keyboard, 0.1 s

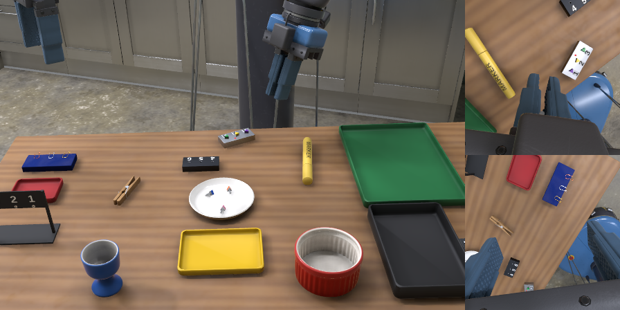R -312 315 809, -1 100 -7, -57 5 82, 94. L 66 429 856, -29 94 -18, -69 -8 72, 10. Camera 547, -2 55 84, 100 3 0

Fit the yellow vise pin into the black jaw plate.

L> a5 f2 w1 k1 e7
